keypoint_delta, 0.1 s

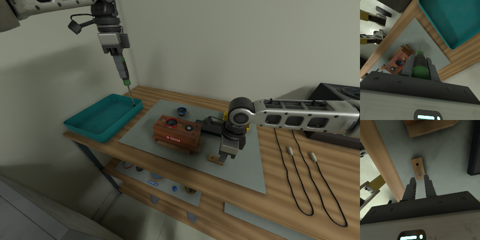R 162 398 261, 0 100 0, 37 0 93, 22. L -205 149 444, 1 100 1, -23 -1 97, 29. Base. Head 0 40. Camera 1292, 0 64 77, 100 0 0

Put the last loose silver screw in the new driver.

R499500500501501500500501501 L500500500507499472494499528 B500500500
